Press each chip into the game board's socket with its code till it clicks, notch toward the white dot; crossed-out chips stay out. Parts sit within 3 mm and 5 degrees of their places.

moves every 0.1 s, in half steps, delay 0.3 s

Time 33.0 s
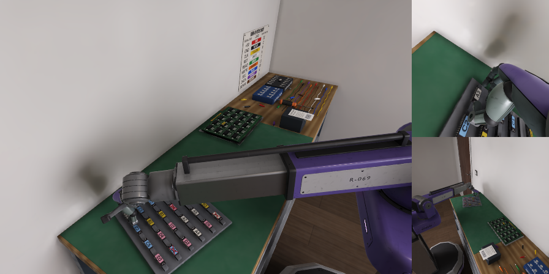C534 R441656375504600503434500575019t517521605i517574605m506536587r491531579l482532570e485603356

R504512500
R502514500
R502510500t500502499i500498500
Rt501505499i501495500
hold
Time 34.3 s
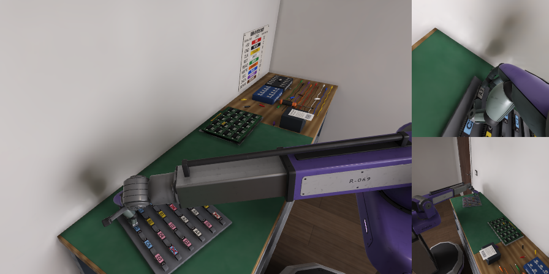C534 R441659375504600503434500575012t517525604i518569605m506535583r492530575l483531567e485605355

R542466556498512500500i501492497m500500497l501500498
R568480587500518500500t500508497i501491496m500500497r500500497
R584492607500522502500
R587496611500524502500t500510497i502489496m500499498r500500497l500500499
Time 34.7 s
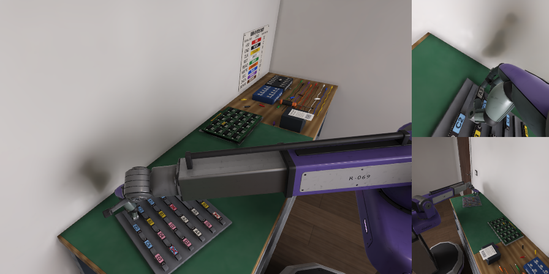C534 R444652380504600503437500578011t518525604i518569605m506534578r492529572l483531563e488599359

R585498611500526502500
R583498611500526502500t500511496i502488495m500499497r500500496l501500498
R585498613500524502500t501512495i502487494l501500498
R585498613500524500500
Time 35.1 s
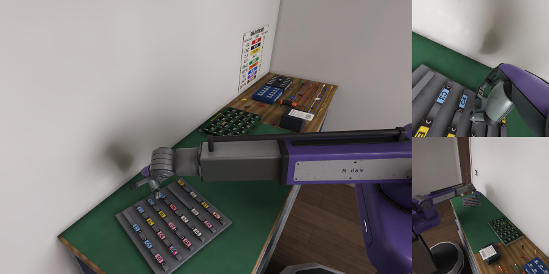C534 R462651401503600502451500587011t517525605i518569606m506533576r492529569l483531562e502598375

R585498613500524500500t501514495i503486493m500500498r500500497l500500499
R585500611500524500500
R585500609500524502500t500515494i502485492m500500497r499500496l500500498
R585500611502526502500
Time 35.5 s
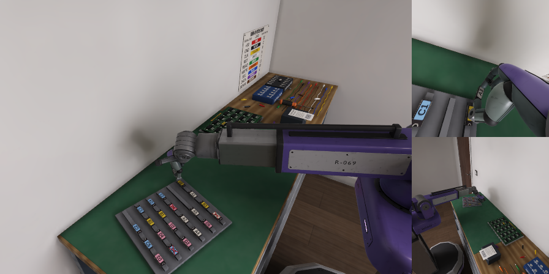C534 R479651424502600501467500594011t518525605i518569606m506533573r492529567l483531559e515598392

R585498611502526502500
R585498611502524500500
R585498611500524500500
R583500611500524502500
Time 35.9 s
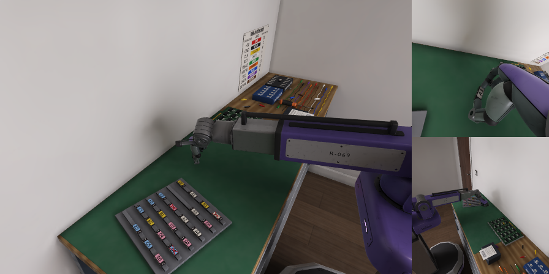C534 R496651447500600500484500599010t518525605i517569605m507533571r492529564l483531557e527598409

R583498611502524502500
R585498611502524502500
R583498611502526500500
R583500611502526500500
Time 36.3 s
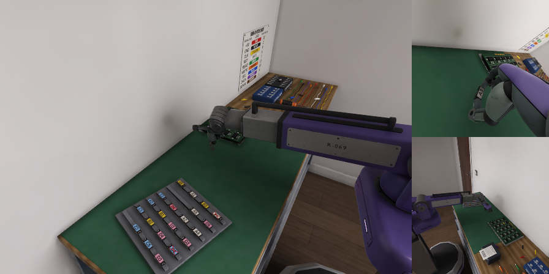C534 R514651469499600500500500600010t518525605i517569605m507533570r492529564l482531557e539598427

R583500611502524500500
R585498611502524502500
R585498611502524502500
R583498611502524502500
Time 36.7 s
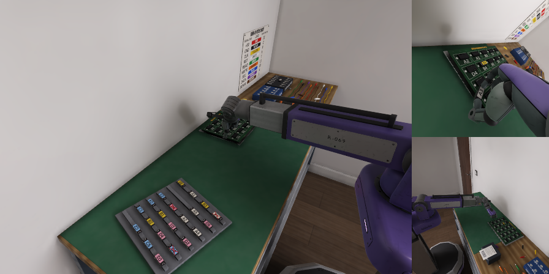C534 R531651491498600500518500598010t518525605i517569605m507533570r492529564l482531557e549598445

R583500611502526500500
R583500611504526500500
R583498611504524500500
R581498610502524502500
